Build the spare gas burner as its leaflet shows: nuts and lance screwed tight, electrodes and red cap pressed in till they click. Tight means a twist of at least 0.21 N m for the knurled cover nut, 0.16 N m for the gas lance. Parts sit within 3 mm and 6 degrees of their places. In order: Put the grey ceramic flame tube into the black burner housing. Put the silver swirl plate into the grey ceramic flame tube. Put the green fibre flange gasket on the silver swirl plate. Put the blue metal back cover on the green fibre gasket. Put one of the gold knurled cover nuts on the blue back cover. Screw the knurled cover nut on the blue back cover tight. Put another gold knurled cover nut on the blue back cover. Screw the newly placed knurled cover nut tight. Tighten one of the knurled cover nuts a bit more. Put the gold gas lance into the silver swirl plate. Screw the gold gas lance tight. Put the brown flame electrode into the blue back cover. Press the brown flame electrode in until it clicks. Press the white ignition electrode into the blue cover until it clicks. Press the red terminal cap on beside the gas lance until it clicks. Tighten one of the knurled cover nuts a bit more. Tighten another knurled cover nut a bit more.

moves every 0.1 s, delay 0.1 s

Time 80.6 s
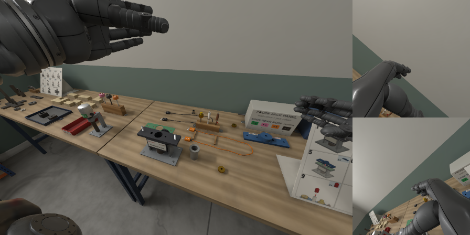C536 R571539301408501540540498592096t515488623i521606624m504606625r487607622l472604602e625588201 L490496311594508532530520407096t515512623i521394624m504394625r487393622l472396602e379522274 E527530

hold
E490502
E465507
E431513
E399520
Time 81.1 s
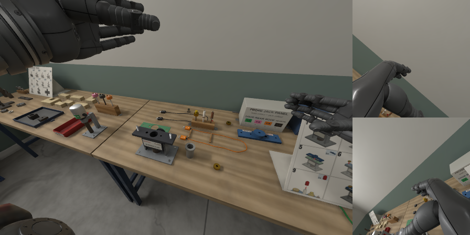C538 R562538309405501530530498595096t515488623i521606624m504606625r487607622l472604602e628587215 L480495309590508543541520411096t515512623i521394624m504394625r487393622l472396602e374522260 E520531

E381523
E380523
E398520
E432513
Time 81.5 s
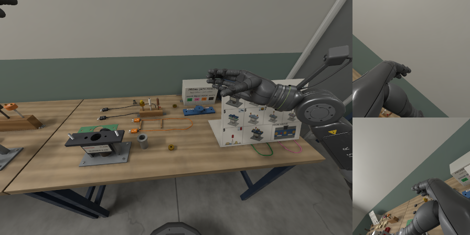C544 R517536329402501482482498598096t515488623i521606624m504606625r487607622l472604602e618585277 L444493291560508580578520440096t515512623i521394624m504394625r487393622l472396602e373520198 E492537

hold
hold
hold
hold
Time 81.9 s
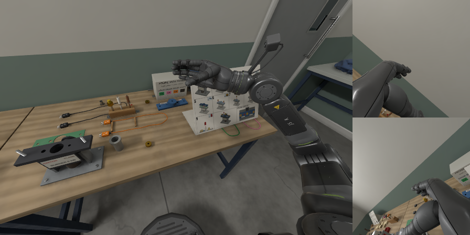C545 R504536331405501470470498595096t515488623i521606624m504606625r487607622l472604602e611585291 L437493284549508587584520450096t515512623i521394624m504394625r487393622l472396602e378519183 E485538

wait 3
Ri499500500m500496500
Ri497500500m500476497r500484501l500495502
Ri496500500m501449480r500456492l502471507
Ri495500500m502444456r502437465l506442491
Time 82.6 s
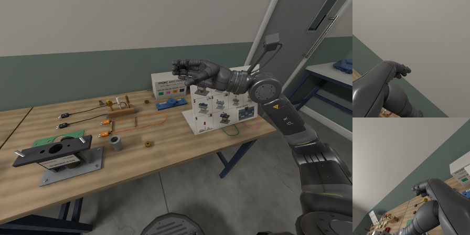C545 R504536331405501470470498595090t515488623i519606624m504580621r487588622l472596606e611585291 L437493284549508587584520450096t515512623i521394624m504394625r487393622l472396602e378519183 E485538

Rm502464456r503451448l507441464
Rm501487472r502477456l505466455
Rm501497491r501496479l501492467
Rm500499495l500500486
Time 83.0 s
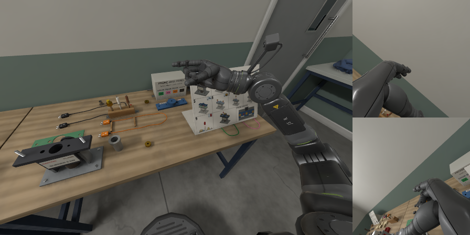C545 R504536331405501470470498595072t515488623i515605624m506544578r490539570l478539565e611585291 L437493284549508587584520450096t515512623i521394624m504394625r487393622l472396602e378519183 E485538

Rr500500498l501500495
R500499500r500501496l501500497
R499497499499499502500r500500498
R497494497496497504500r500500498l500500499
